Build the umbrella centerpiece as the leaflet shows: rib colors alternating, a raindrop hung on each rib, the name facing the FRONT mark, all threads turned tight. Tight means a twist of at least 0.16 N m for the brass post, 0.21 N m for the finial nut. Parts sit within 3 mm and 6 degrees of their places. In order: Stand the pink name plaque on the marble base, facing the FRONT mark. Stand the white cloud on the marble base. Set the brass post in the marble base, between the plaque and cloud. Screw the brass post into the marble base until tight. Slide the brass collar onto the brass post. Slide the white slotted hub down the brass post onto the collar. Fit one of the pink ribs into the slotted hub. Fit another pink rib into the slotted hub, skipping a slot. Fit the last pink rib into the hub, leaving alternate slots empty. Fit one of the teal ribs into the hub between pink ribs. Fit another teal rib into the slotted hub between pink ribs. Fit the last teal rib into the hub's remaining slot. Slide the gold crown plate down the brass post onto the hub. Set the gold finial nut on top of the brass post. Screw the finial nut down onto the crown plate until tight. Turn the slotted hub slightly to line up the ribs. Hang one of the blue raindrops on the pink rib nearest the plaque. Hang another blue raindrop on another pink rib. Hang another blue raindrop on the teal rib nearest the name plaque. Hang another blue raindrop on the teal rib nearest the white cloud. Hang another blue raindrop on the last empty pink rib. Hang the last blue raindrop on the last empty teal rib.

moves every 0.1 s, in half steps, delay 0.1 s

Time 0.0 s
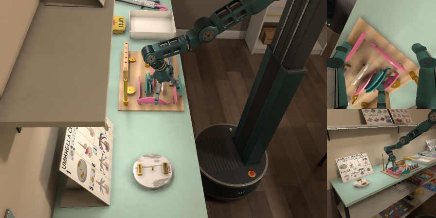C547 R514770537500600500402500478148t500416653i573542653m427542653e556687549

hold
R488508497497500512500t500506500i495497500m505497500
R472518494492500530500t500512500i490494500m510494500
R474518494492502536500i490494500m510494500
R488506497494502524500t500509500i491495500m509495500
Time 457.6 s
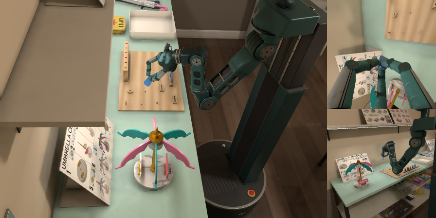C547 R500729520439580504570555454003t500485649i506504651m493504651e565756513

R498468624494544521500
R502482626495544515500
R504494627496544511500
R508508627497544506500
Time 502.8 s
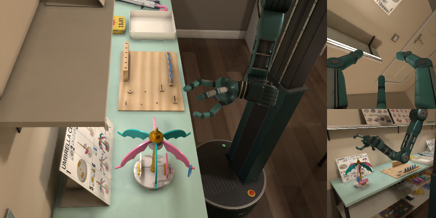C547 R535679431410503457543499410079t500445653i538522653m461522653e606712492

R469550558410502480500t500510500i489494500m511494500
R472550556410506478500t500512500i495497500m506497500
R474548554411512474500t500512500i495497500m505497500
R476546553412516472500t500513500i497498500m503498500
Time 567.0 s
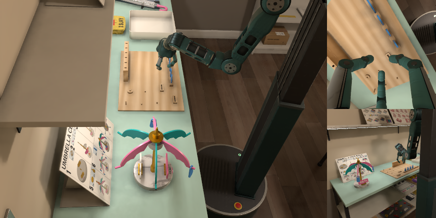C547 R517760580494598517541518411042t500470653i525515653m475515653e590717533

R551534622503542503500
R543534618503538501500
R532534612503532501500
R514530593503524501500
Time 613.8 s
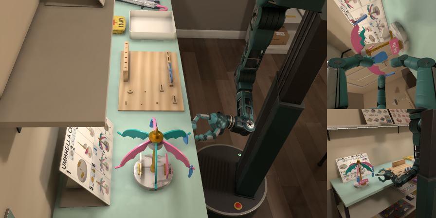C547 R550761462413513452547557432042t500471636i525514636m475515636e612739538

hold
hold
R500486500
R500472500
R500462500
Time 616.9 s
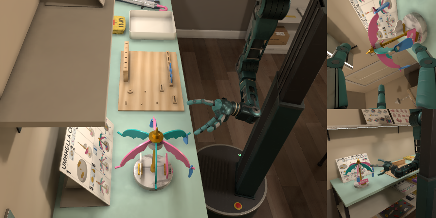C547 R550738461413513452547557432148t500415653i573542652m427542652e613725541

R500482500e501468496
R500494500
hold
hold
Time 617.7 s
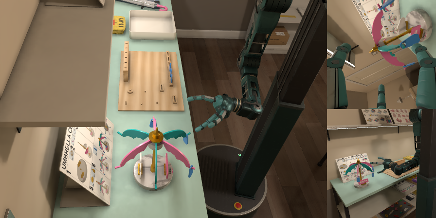C547 R550733461414514451548553430148t500416653i572541653m428542653e613719541

R501500502447504466500t500511500i490494500m510494500
R499500504434506458500t500508500i490494500m510494500
R502498506429508456500t500506500i490494500m510494500
R503498508426512455500t500505500i490494500m510494500
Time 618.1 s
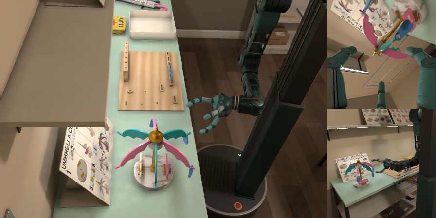C547 R550734462416514448553509416121t500430653i559534653m440534653e613719542

R503498508426516455500t500505500i490494500m510494500
R503496508427520452500t500507500i490494500m510494500
R505494507428524454500t500508500i490494500m510494500
R505494507430526453500t500509500i490494500m510494500
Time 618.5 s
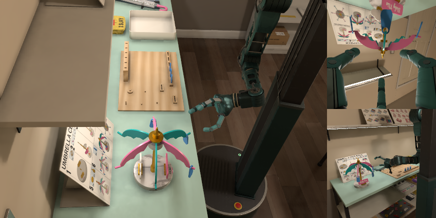C547 R551733464414516451536450421098t500437653i547527653m452527653e613718543

R506494506432530452500t500509500i490494500m510494500
R505494509434532452500t500509500i490494500m510494500
R506494506434534452500t500509500i489494500m511494500
R505494507435538451500t500510500i489494500m511494500
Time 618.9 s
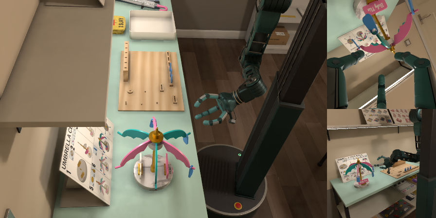C547 R552732465411523461498412452073t500448653i536521653m464521653e614718543

R505492507437540450500t500512500i495497500m506497500
R502494506441542449500t500512500i495497500m505497500
R501494504443544448500t500513500i497498500m503498500
R499496503447546447500t500502499i496498499m504498499
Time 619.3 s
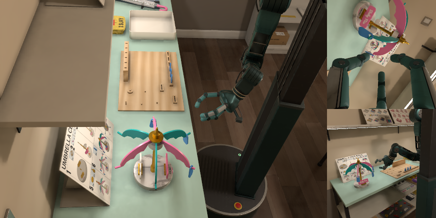C547 R553731467413540473458409500051t500462653i528516653m472516653e616719540

R498500501448548444500t500505498i492495497m508495497
R493504498452548443500t500505500i499500500m501500500
R487506494455548442500t500505499i498499499m502499499
R481514488462548437500t500505499i496498499m504498499
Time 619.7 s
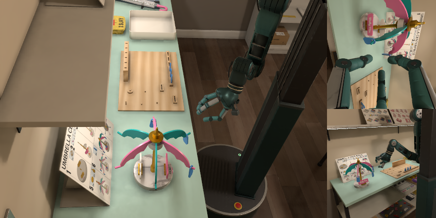C547 R552732467426565483436439547039t500469652i523513651m477513652e615720533

R474522480468546431500t500499500i502501500m498501500
R462530471475544426500t500500501i503502501m497502501
R454538466485538423500
R450544461494530425500
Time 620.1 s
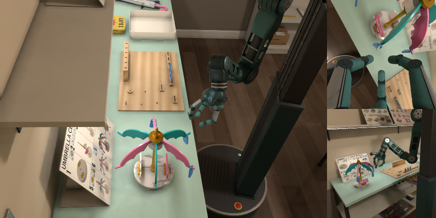C547 R547738463460591486438485577040t500470652i524514652m476514652e605719521

R452542462503520431500
R463532469507510449500
R477522478507504468500
R490512489505502485500
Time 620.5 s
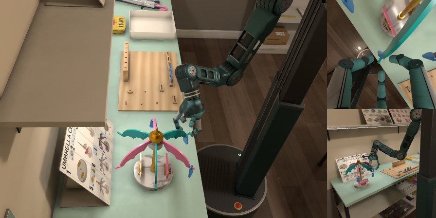C547 R539746456501600491447508584042t500470652i525515652m475515652e584713510

hold
hold
hold
R503510503
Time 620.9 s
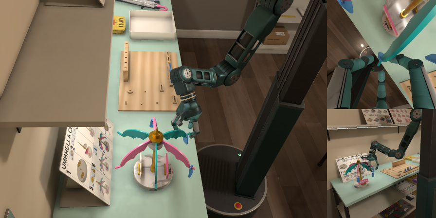C547 R539747455504600492448509585042t500470652i525515652m475515652e580711508

R505522502500498500500
R505528502
R503526501
R500530500
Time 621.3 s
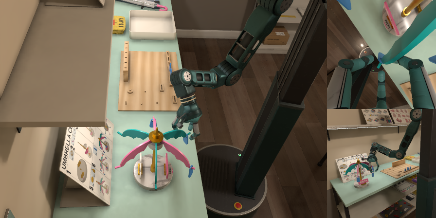C547 R539751456505600492447509584042t500470652i525515652m475515652e581712508

R500532500
R500530500
R500524500
R500514500
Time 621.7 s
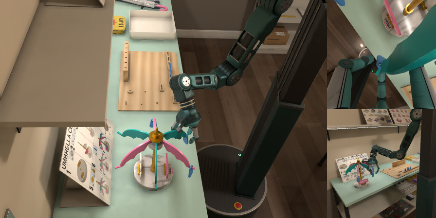C547 R539757456505600493447509584042t500470652i525515652m475515652e582713509

hold
hold
Ri497499501m503499501
hold
hold
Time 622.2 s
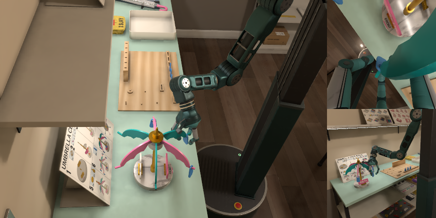C547 R539758456504600492447509584041t500470652i525514653m475514653e583713509

Ri497499501m503499501
Ri497499501m503499501
hold
Ri497499501m503499501
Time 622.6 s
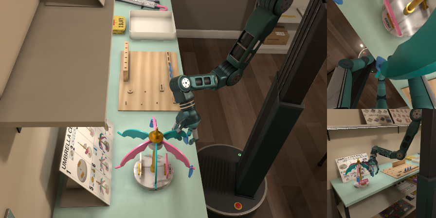C547 R539758456504600492447509584036t500470652i522512654m478512654e583713509

Ri497499500m503499500
hold
Ri497499500m503499500
hold
Ri497499500m503499500
Ri496498499m504498499
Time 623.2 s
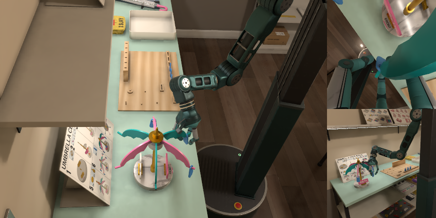C547 R539758456504600492447509584031t500470652i518510654m482510654e583713509

Ri497499500m503499500
Ri497499500m503499500
Ri497499500m503499500
Ri497498500m503498500
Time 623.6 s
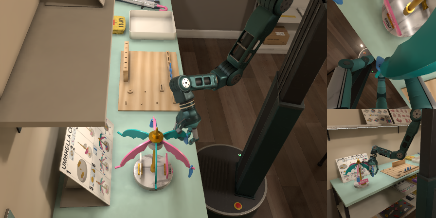C547 R539758456504600492447509584026t500470652i515509654m485509654e583713509

Ri497498499m503498499
Ri496498499m504498499
Ri496498499m504498499
Ri496498499m504498499
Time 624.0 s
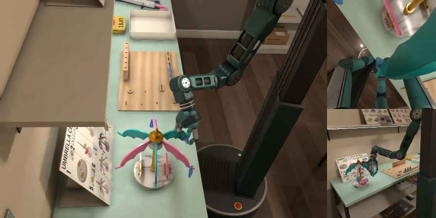C547 R539758456504600492447509584021t500470652i512507654m488507654e583713509

Ri496498499m503498499
Ri496498498m504498498
Ri495497498m505497498
hold
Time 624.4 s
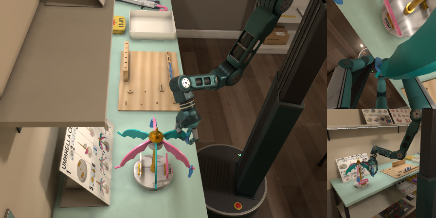C547 R539758456504600492447509584017t500470652i509505653m490506653e583713509

Ri495497497
Ri494497497m506497497
R501496502
R503494503
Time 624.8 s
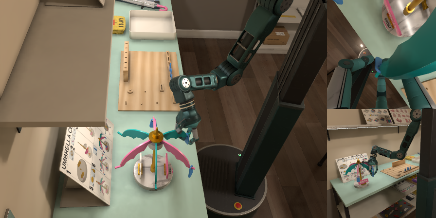C547 R539758456504600492447509584017t500470652i509505653m491505654e583713509

R506494504
R508496505
R508496504
R505498502
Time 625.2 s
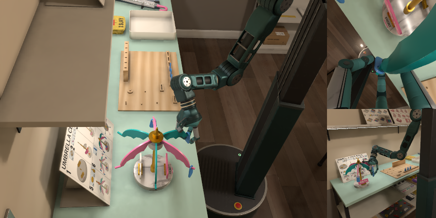C547 R540757456504600492447509584016t500470652i509505653m491505653e584713510

hold
hold
hold
R498500501504500499500
R496498499507500495500
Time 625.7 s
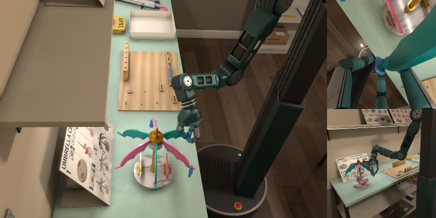C547 R541757457504600492447509584016t500470652i509505653m491505653e584714510

R495498498
hold
R497502499502500499500
R497502497
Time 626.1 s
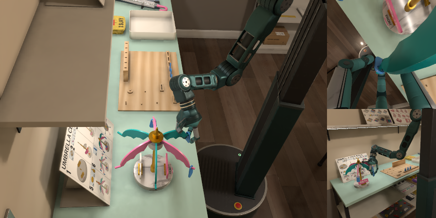C547 R540757456507600495447507585016t500470652i509505653m491505653e582713509

R497502499
R498504501
hold
R500502500
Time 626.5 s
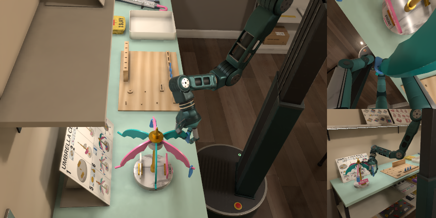C547 R540757456507600496447507585016t500470652i509505653m491505653e582712508

hold
hold
Ri503501500m497501500
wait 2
Ri503501500m497501500
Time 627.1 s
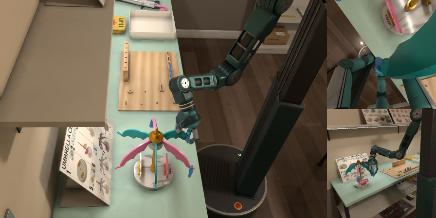C547 R540757456507600496447507585019t500470652i510506653m489506653e582712508

hold
Ri503501500m497501500
Ri503501500m497501500
hold
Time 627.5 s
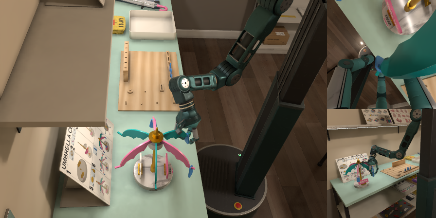C547 R540757456507600496447507585023t500470652i513507653m487508653e582712508

Ri503501500m497501500
hold
Ri503501500m497501500
hold
Rt500504500i506504499m494503499
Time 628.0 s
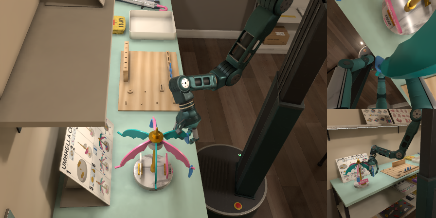C547 R540757456507600496447507585028t500470653i516509653m483510653e582712508

Rt500501500i509505499m492505499
hold
Rt500498500i505503500
R500498500
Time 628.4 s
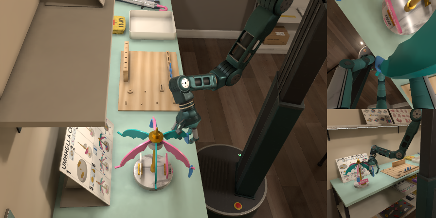C547 R540757456507600496447507585039t500472653i524514652m476514652e582712508

R500488500
R500476500
R497458499
R497444499
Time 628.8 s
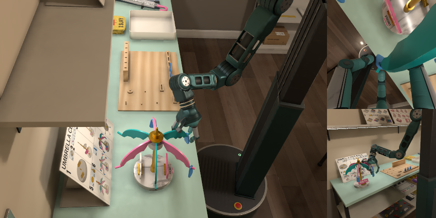C547 R540754456507600496447507585041t500471653i525514652m475514652e581712508

R497448499
R500466500
R500484500
hold
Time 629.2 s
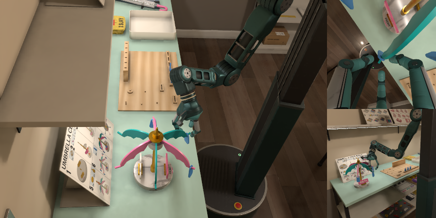C547 R539745456507600496447507585041t500471653i525514652m475514652e579711507

hold
hold
R499488503495498510500
R495476508489498521500
R480466526483496542500
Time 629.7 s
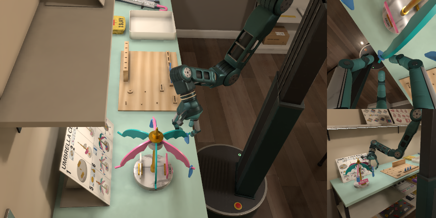C547 R539744456504600495447507584041t500471653i525514652m475514652e579711507

R463466545482492562500
R445472571490486578500
R433484590502482582500
R427496603516478579500
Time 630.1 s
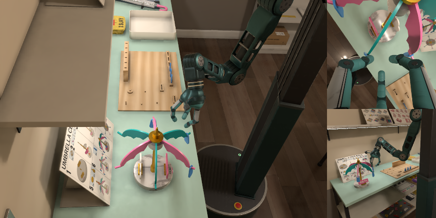C547 R531738464466593484442493581041t500471653i525514652m475514652e590716515

R429506609529476573500
R435514613542474563500
R440518617550474556500
R449520623558472547500
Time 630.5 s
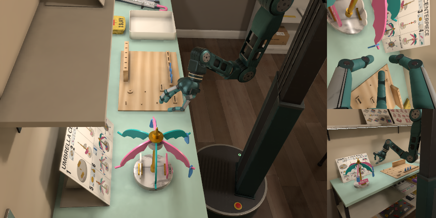C547 R516737486427567487443450565041t500471653i525514652m475514652e603719524

R457522628562470541500
R466522629567470531500
R473524631572470523500
R480524633575468513500
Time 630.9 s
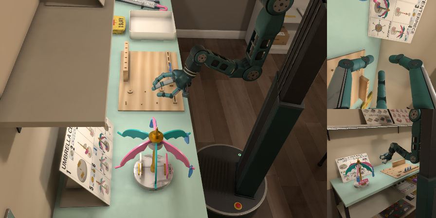C547 R506740512412546493454415525041t500471653i525514652m475514652e611720527

R489526634576468504500
R498526635577468495500
R504526635576466487500
R512526634577464476500
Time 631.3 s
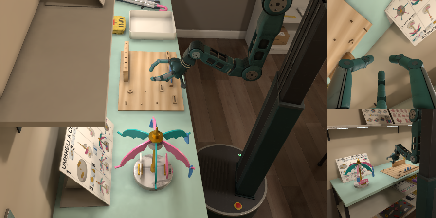C547 R504745539410544495459414469041t500471653i525514652m475514652e612720527

R521528633574464469500
R527528628573464461500
R532530624570462453500
R539532618565462444500
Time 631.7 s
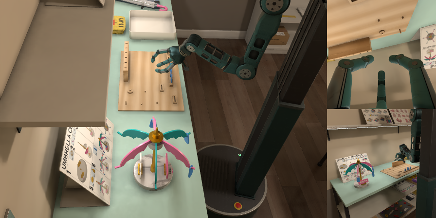C547 R508750566422562500461451421041t500471653i525514652m475514652e607720529

R543534612558464436500
R546540604549464431500
R546544596542464427500
R545552582531466427500
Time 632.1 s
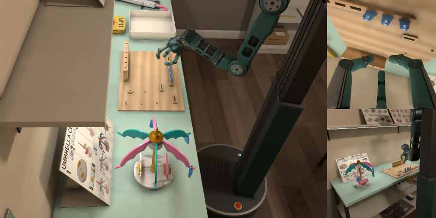C547 R518758589453587513477502403041t500471653i525514652m475514652e599719534

R539554567522470430500
R526550542509480448500
R512538521501490468500
R503522508499498485500
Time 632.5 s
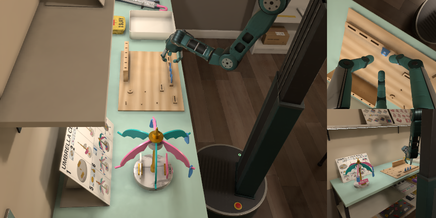C547 R527769603492597521504522402041t500471653i525514652m475514652e589716540

R501508502
R499500498500500500500
hold
hold
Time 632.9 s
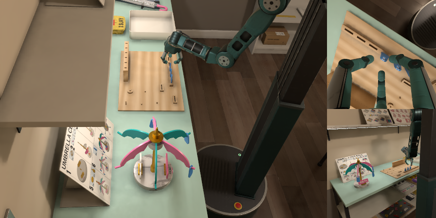C547 R527771604499598521507521402041t500471653i525514652m475514652e586715542

R499516498497500499500
R501532496495500498500
R501540497
R499540498
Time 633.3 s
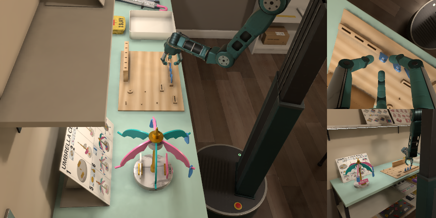C547 R527774603499598519507519402041t500471653i525514652m475514652e586714542

R500536500
R500532500
R502528499
R499524498
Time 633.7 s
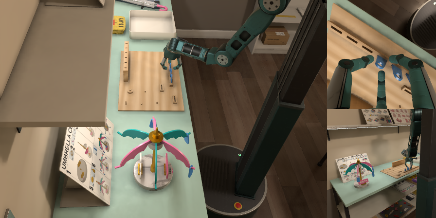C547 R527782603500598518507518402041t500471653i525514652m475514652e584714543

R499514498
hold
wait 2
Ri497499501m503499501
hold
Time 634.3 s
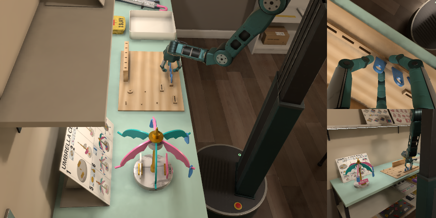C547 R527785603499598518507518402041t500471653i525514652m475514652e584714543

hold
Ri497499501m503499501
Ri497499501
Rm503499501
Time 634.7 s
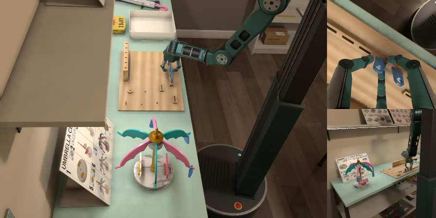C547 R527785603499598518507518402037t500471653i522513654m478513654e584714543

Ri497499501
Rm503499501
Ri497499500
Ri497499500m503499500
Rm503498500
Ri497499500m503498500
Ri496497499m505497498
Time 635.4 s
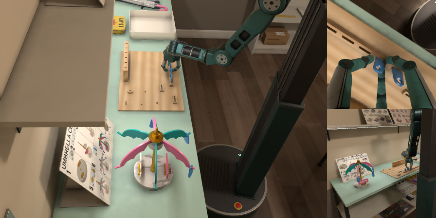C547 R527785603499598518507518402030t500471652i518510655m482510655e584714543

Ri497498500m504498499
Ri497498500m504498499
Ri497498500m503498500
Ri496498499m503498500
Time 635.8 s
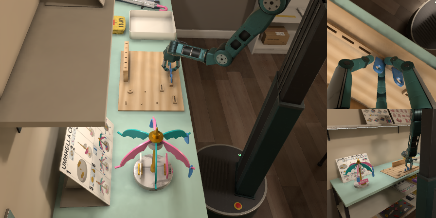C547 R527785603500598518507518402024t500471652i515509655m486508654e584714543

Ri496498499m504498499
Ri495497499m504498499
Rm505497498
Rm506497497
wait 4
R499502503
hold
hold
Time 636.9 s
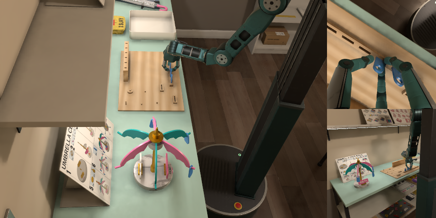C547 R527785603500598518507518402023t500471652i514508656m488507654e584714543

hold
Ri503501500m505497498
hold
Rm506497497
Rm506497497
Rm503498499
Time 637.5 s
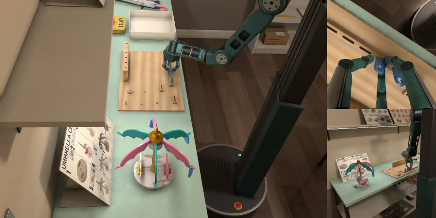C547 R527785603500598518507518402021t500471652i516510656m493504652e583713543

Rm500500501
Rm499501501
Rm498501501
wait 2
Ri494497498m500500499
